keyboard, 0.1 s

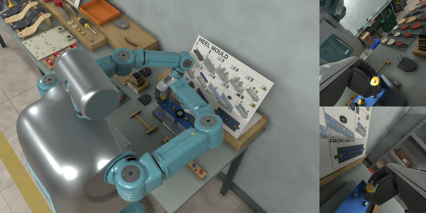R 168 1058 737, 0 100 0, 75 0 -66, 25, tips 16 25 125, 24 65 126, 6 65 126. L 14 1057 917, 0 100 0, 83 0 55, 25, tips 15 -27 125, 25 -67 126, 6 -67 126. Base. Camera 1176, 0 78 63, 100 1 0

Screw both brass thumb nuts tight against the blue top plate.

R> d1 q10 z3 middle 0 2 0 L> a1 s1 q11 z3
